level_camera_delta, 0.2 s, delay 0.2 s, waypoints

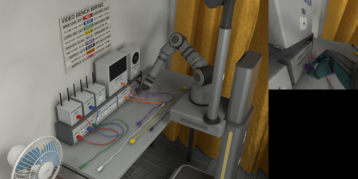R 28 1130 1858, -53 78 34, 54 0 84, 5, tips 14 27 105, 13 52 106, 6 38 52. Base. Camera 1174, 0 52 85, 100 0 0

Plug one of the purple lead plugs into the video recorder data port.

R498500502500500500495t501515495i503485495m500500500 B500500500
